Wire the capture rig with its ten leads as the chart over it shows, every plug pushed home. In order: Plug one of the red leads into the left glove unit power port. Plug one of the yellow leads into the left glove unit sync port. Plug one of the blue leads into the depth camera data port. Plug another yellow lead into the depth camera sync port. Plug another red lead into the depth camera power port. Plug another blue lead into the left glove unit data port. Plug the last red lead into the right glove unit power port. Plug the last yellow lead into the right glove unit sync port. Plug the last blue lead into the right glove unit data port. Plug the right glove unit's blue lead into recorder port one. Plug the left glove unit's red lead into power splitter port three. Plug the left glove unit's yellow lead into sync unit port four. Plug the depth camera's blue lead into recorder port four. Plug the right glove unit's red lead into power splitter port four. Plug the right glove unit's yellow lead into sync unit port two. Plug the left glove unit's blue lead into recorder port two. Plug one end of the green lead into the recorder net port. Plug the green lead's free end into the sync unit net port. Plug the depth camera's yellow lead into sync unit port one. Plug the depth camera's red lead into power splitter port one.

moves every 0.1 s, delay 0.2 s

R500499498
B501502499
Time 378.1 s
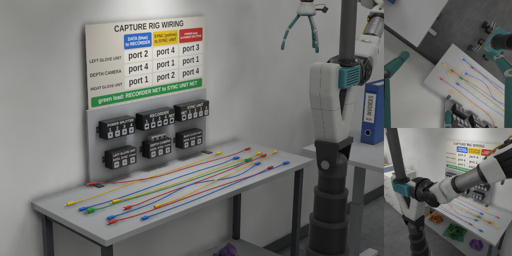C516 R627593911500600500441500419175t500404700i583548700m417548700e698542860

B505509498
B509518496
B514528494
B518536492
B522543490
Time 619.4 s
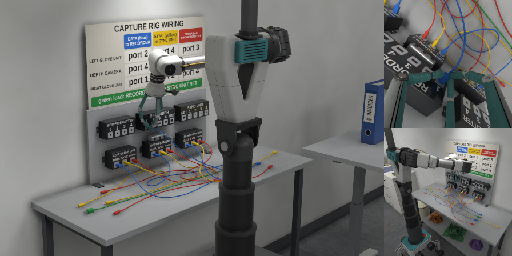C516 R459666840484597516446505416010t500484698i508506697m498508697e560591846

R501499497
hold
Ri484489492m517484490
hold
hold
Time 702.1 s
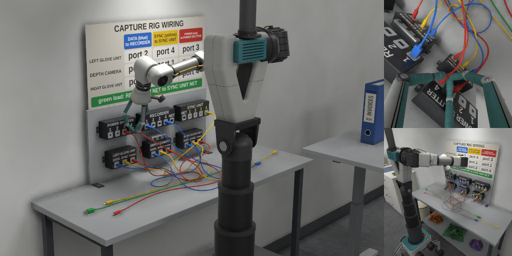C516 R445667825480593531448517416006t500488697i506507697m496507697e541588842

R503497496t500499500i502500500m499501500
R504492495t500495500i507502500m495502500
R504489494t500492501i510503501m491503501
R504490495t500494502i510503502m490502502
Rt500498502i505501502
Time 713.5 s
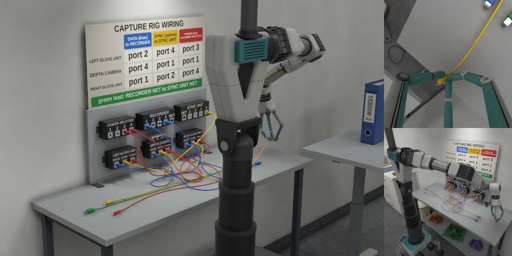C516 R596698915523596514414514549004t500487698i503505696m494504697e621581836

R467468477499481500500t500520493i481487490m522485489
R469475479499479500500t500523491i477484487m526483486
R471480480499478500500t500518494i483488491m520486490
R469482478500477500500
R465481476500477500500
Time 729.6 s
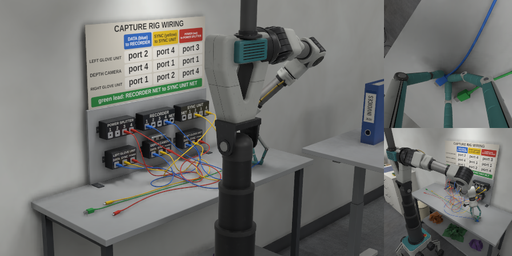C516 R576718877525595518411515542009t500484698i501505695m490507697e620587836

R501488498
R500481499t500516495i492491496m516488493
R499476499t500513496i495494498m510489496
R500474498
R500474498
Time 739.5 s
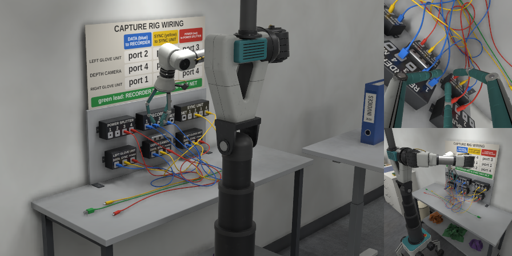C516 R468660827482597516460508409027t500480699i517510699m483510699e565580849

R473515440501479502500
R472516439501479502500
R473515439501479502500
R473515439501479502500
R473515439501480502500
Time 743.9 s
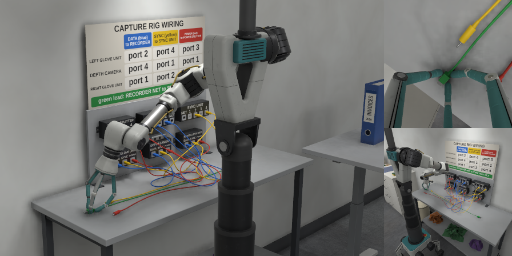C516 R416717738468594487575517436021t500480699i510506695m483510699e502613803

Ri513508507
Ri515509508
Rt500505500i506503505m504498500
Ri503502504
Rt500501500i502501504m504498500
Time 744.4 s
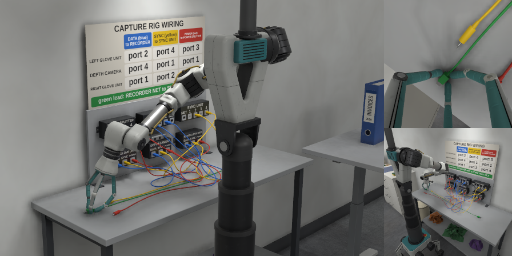C516 R416717738468594487575517436021t500480699i510506695m483510699e502613803

Rt500499500i508504504m504498500
Rm504498500
Rm504498500
Rm504497500
Rt500505498i501501502m504497498
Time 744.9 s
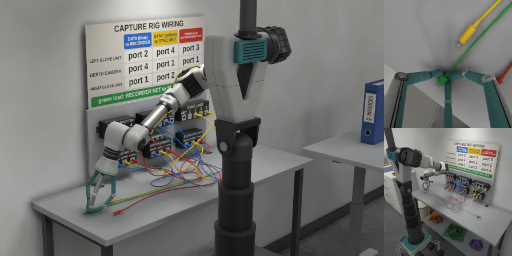C516 R416717738468594487575517436015t500481700i507504696m489507699e502613803

Rt500514495i491496498m514491494
Rt500521492i482490493m524486488
Rt500522492i482489492m526485488
hold
R501502501
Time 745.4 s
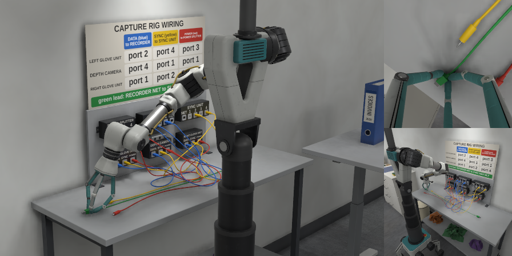C516 R415718738468594487575517436008t500483698i502504695m491505697e502614803

R501500501
R501496501
R501491501
R501486500
R500481499t500515496i493493497m515489494
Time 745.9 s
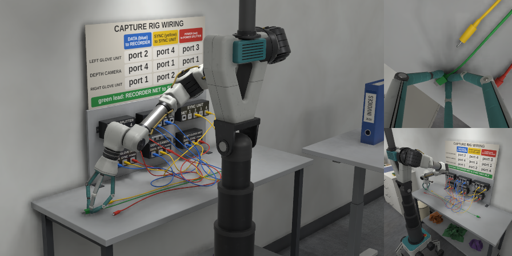C516 R416717738468594487575517436007t500484698i502504695m493506698e502613803

R500478499
R500476499i492492496m515489493
R500474499t500516495i491492496m516488493e496482507
R500474498
R500479498
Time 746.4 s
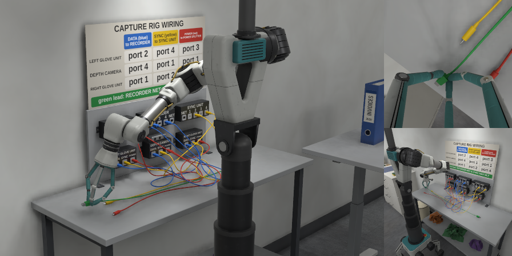C516 R416708738468594487575517436008t500484699i503505696m494507698e501608807

R500487498
hold
R500498499
hold
hold
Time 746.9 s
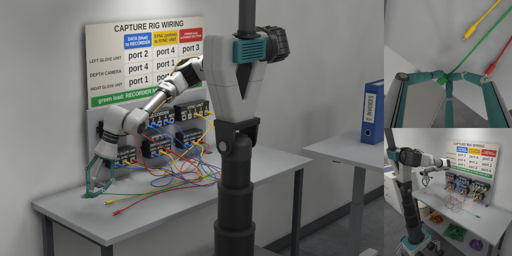C516 R416702738468594487575517436008t500484699i503505696m494507699e501604808

R507489507500503500500
R514479515500506500500
R522468525500509499500
R528464531499510499500
R532463538499510499500
R536466541499511499500t500518494i487490494m518486491
R536472541499515499500t500520493i484488492m521484489
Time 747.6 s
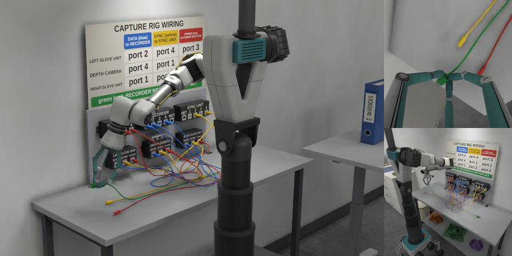C516 R422693746467594490569516430008t500484699i503505696m494507699e506600817

R536477540499518499500t500523492i482487491m524483487
R537481542499520499500
R539482545499519499500t500516495i490491495m516488492
R541483547499518499500e551488529
R543483548499518499500m516487492e554486527
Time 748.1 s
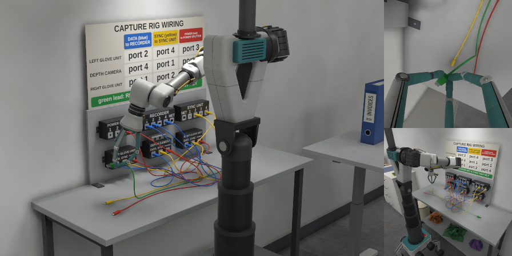C516 R439681767466594496549514414007t500485699i503505696m494507698e528594835

R543483548499518499500
R543482549499517499500
R542482549499517499500
R542483549499517499500
R542483548499518499500
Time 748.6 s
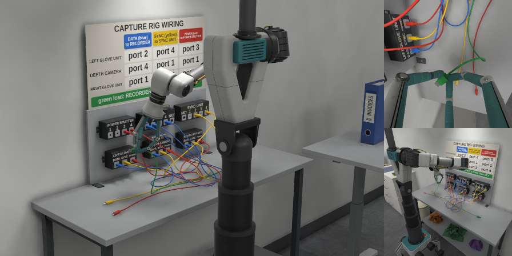C516 R457674790466594503525512404008t500484699i503505696m494507699e552588846

R542483548499518499500
R542482548499517499500e562482503
R542482549499517499500e560481499
R542482549499517499500
R542482549499518499500
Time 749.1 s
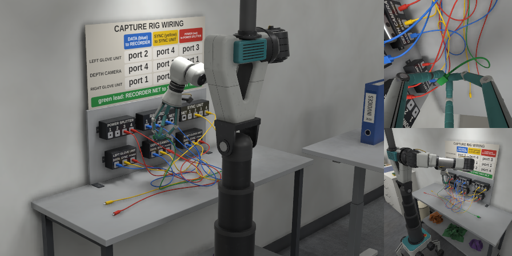C516 R475667812469595510499510400008t500484699i503505696m494507699e578582849

R542483549499518499500
R540483548499518499500
R533487546499519499500
R524491544499519499500
R511500546499516499500
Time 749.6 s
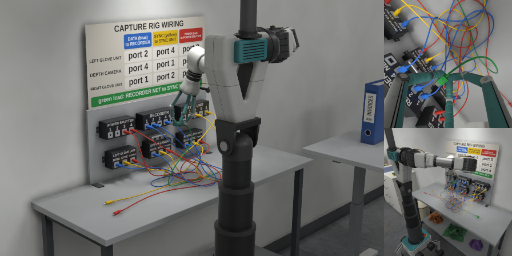C516 R493660835473595515473508404008t500484699i503505696m494507699e601576845

R499508549499512499500e497496501
R487515545500508499500e486499505
R480517536500506499500e478503507
R480516525500505500500t500517494i488490494m517486491
R483512517500504500500t500516495i490491495m516487492
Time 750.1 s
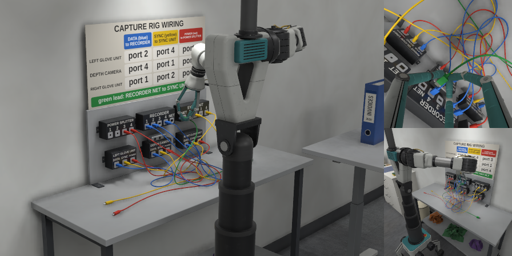C516 R496661854477596518455506411008t500484699i503505696m494507699e602575845

R489506509
R495502503501501500500
hold
hold
hold
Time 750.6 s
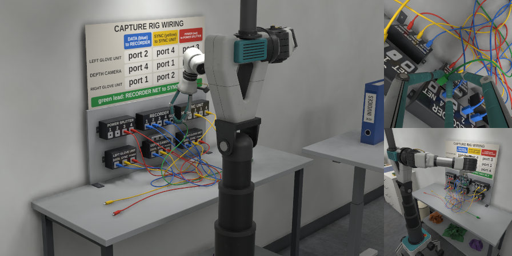C516 R489667862479596519451506413008t500484699i503505696m494507699e594577847

hold
hold
hold
R498499499501501500500
R496499501502502501500
R494499502
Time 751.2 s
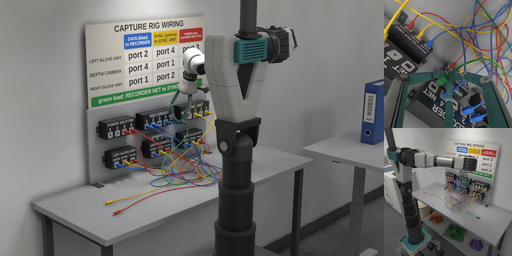C516 R489667862479596520450507413008t500484699i503505696m494507699e594577847

R495498502
R495498503
R495498503
R495498503
R495498503
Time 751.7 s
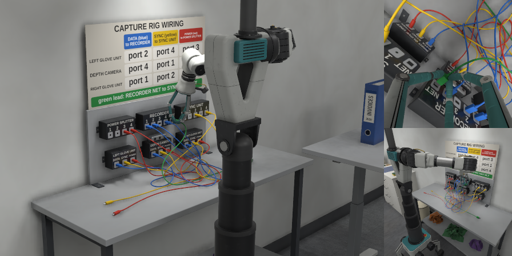C516 R487667863478595521449507414008t500484699i503505696m494507699e592578847

hold
Rt500518494i486489494m518486491
Rt500520492i483488491m520484489
Rt500523492i480486490m522482488
Rt500522492
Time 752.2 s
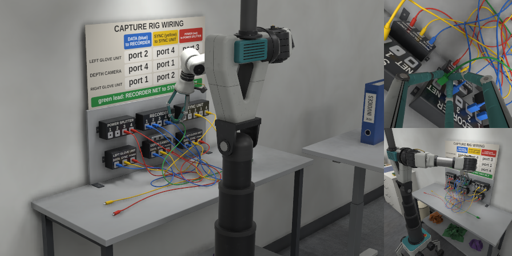C516 R486667864479595521449507414007t500485699i504505696m495507698e591578847

Ri481486490m523482487
R497498501
R495498503
R494498504
R493498505
R492497506
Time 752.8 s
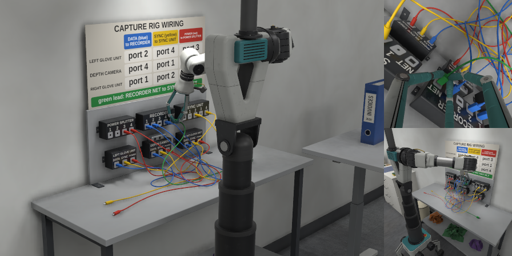C516 R486667865479595521449507414007t500485699i504505696m496507698e590578848

R491496507
R489496507
R488496508
R488495508
hold
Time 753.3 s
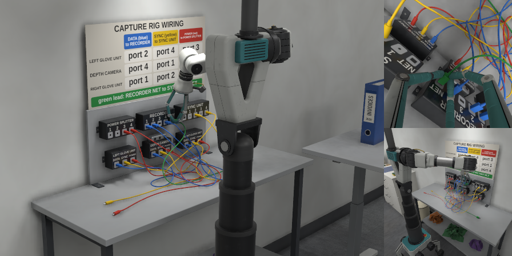C516 R485667866479596520449507415008t500485699i506505697m498508698e588578848

R494496503
R499498498
R501498496
hold
R500498497i479487491m520482488
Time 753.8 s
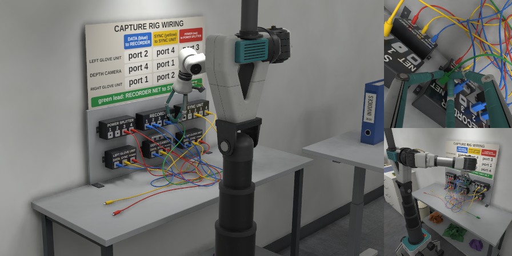C516 R484667866479595521449507415008t500485699i507505697m498508698e589578848

hold
hold
R500498497t500520493i482488492m517484490
Rt500510497i494495497m504492496
R501498496t500499500i507503502m490500500
R502498496t500495501i512506503m485503501
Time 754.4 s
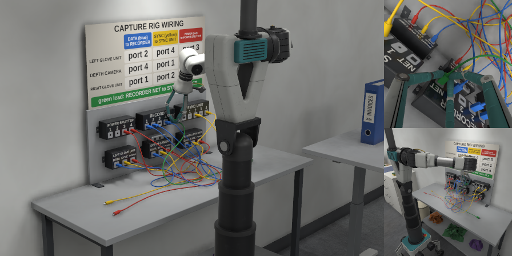C516 R484667866478595521449507414008t500484699i506505697m498507698e589578848

R503497496t500495501i514506503m485503502
R503496496t500496500m489503501
R503492496t500499500i502501500m491502501
R504489495
R503490495t500501500i499499500
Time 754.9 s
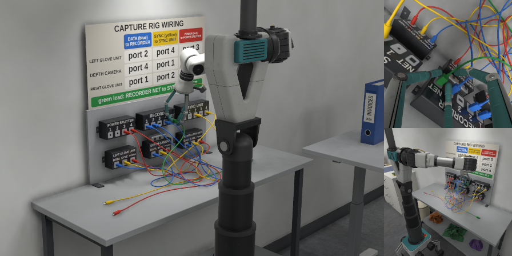C516 R486666865478595521449507414030t500478700i519511700m482511699e591578847

hold
Rm503499500
Rm504499500
Rm504499500
hold
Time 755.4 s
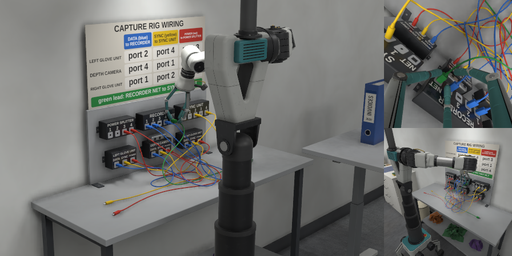C516 R486664864478595521449507414031t500479700i518510700m479511700e592577847

R505496493500502499500t500502499i497499499m503499499
R513493485500506499500t500501500i499500500m501500500
R524488475500512499500m501500500e518494496
R533484467501516499500
R542484465501519499500
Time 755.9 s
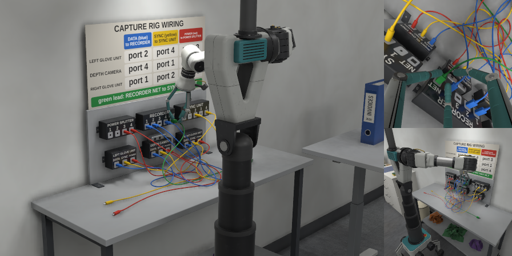C516 R489662861480595522446508416027t500480699i517510699m482510699e595576847

R550487468500521498500
R552492477500523498500
R547497488500524498500
R542502498500524498500
R541507507500524498500
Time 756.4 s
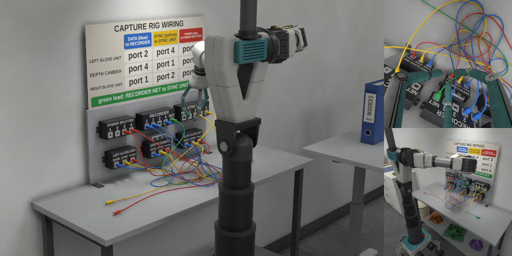C516 R507658850487595527426509434027t500480699i517510700m483510699e605575844

R544511513500524498500
R547513517500523498500
R548513520500523498500
R549514521500524498500
R548515521501524498500
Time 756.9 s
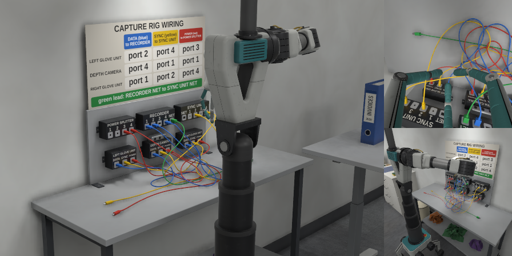C516 R527661854500596530407511464027t500480699i517510700m483510699e617576839

R546516520501524498500
R542517520501524498500
R537520521501524498500
R532527523500523498500
R529536526500523498500
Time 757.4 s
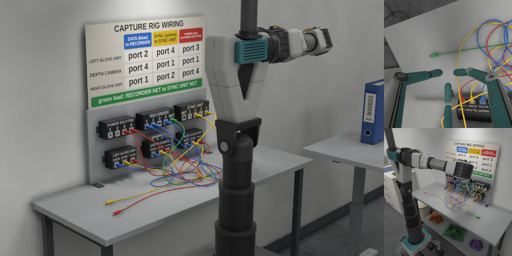C516 R550669865514595527401514503027t500480700i517510700m483510699e627576832

R525544528501523498500e485505510
R518550530501524498500e477508514
R512550529501523499500
R509547526501520499500
R507540521501517499500
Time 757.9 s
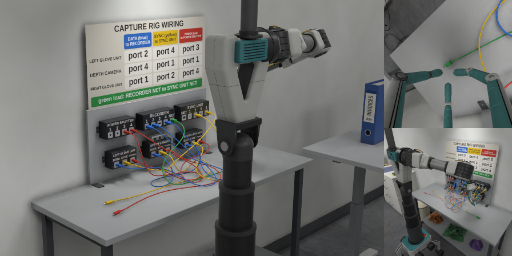C516 R561687877525595520409517537027t500480700i517510700m483510699e620579837

R506532517501514499500
R503522511501510500500
R501511506
R500504501501502500500
hold
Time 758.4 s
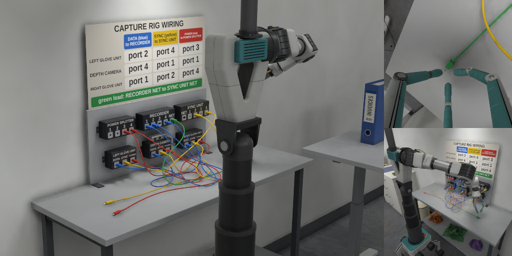C516 R564702885531594514419518556027t500480700i517510700m483510699e612584840

hold
R500498499
hold
hold
R500497499
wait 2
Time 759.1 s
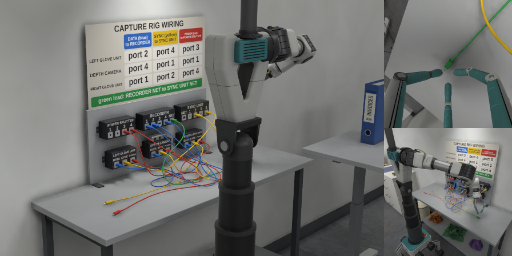C516 R564703886531594514420517558027t500480700i517510700m483510699e611584840

hold
R510500495
R520503491
R528507489
R529510489
R521515491
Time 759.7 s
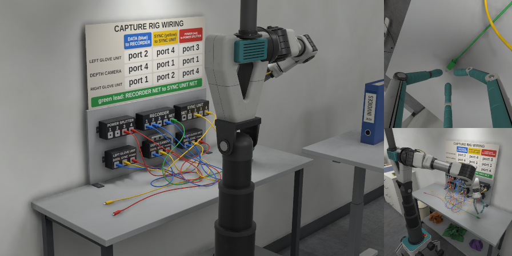C516 R568704884531594514420517558027t500480700i517510700m483510699e615584839

R511518495
R503517497
R499513499
R497507501
R496503502
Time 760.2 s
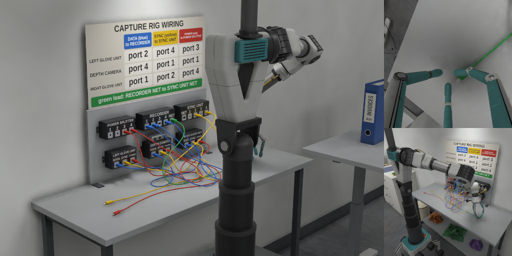C516 R575711882531594514420517558027t500480700i517510700m483510699e616585838

R493500504
R492498505
R492498505e490500505
R492498505
R492498505
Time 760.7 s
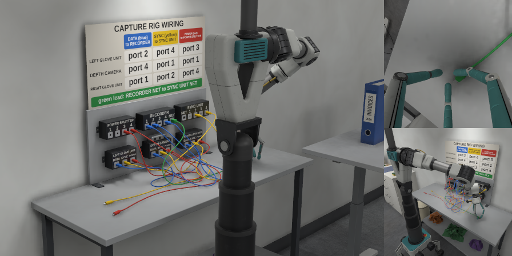C516 R572713884531594514420517558027t500480700i517510700m483510699e613586839

R493496505
R495491504
R495485502
R492478499
R488475496500499500500
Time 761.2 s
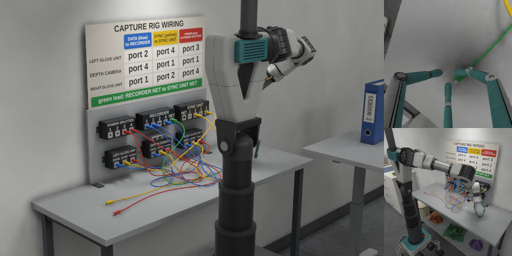C516 R569711887531594514420517558027t500480700i517510700m483510699e611586840

R485479494500498500500
R485486493
R489492494501498500500
hold
hold
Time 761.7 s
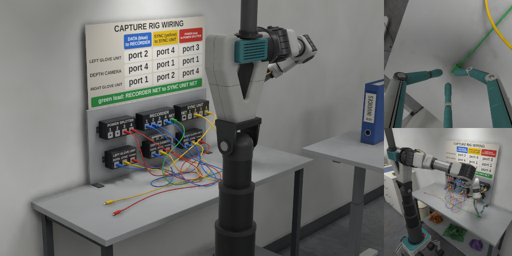C516 R564703885530594515419517556027t500480699i517510700m483510699e611584840

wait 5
R500499498
hold
hold
R504502502
R508504506
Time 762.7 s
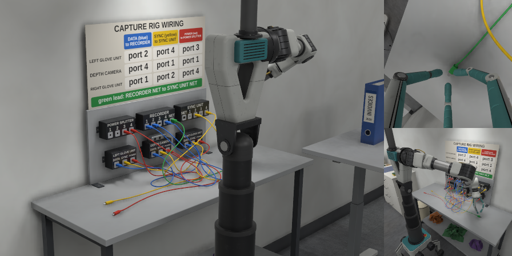C516 R563703885530594516419517556027t500480700i517510700m483510699e611584840

R512508508
R512510508
R509514505
R504516503500500500500
R501514500
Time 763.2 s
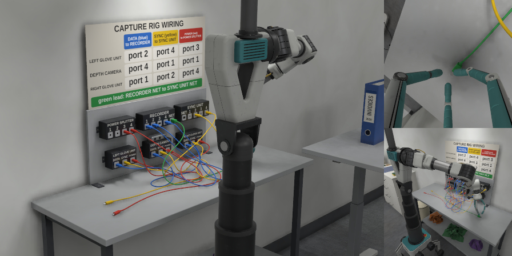C516 R567707888530594516419517556027t500480699i517510700m483510699e611585840

R499511500
R499506498
R499503499
R499501500
R497501502i504502501
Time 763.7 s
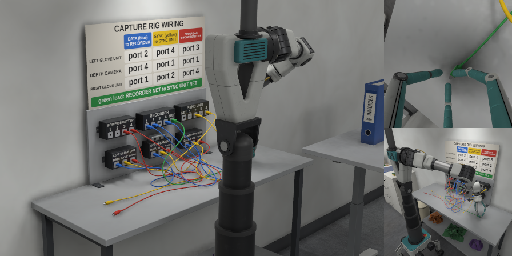C516 R567712888530594516419517555025t500480700i515509698m483510699e609587841

R496500503i504503502
R495499503i505504502
R494499503i506506503
R494499503i506507503
R493499504i507507503
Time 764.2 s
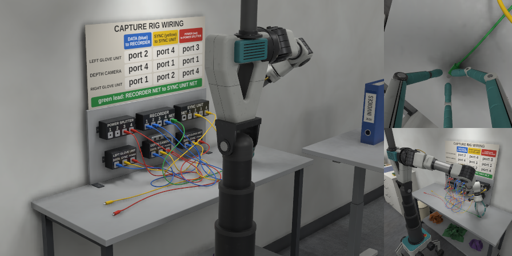C516 R566712890530594516419517556024t500480700i515506698m483510699e607588841

R494499504i507508503
R495495503i508507503e492498504
R496488501i500499500
R494479496500499500500i497497499
R492474491500497500500i496496499
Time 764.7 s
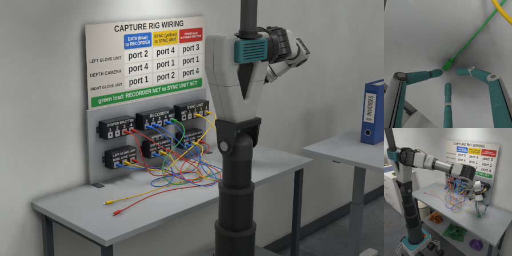C516 R563711892530594516419517555031t500480700i521514701m483510699e605587842

R491478488500496500500
R491485487500496500500
R493492491
hold
hold
